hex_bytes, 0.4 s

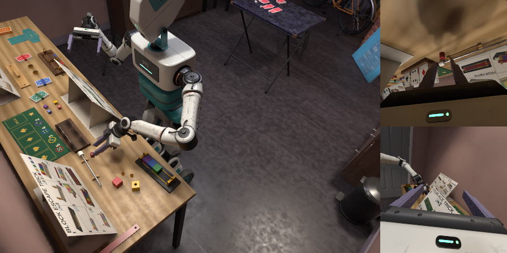R -474 822 1169, 13 7 -99, -98 -13 -13, 128. L -382 1128 781, -69 71 -11, 18 2 -98, 44. Base. Camera 1192, 6 76 65, 100 -8 0

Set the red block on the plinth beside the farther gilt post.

8008008008008008000007FF7EF8277F5801828A80800800800
